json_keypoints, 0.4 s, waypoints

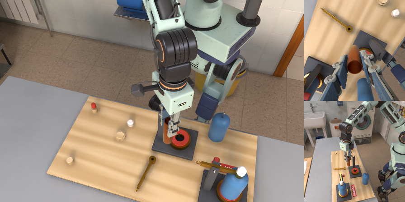R 477 209 1042, 0 0 -100, -39 -92 0, 27. Camera 820 450 1687, -46 -41 -79, -66 75 0
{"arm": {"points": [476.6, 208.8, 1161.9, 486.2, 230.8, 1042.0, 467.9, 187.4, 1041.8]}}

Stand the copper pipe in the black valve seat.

{"arm": {"points": [421.2, 217.9, 1136.4, 427.3, 235.8, 1016.4, 414.4, 200.7, 1016.4]}}
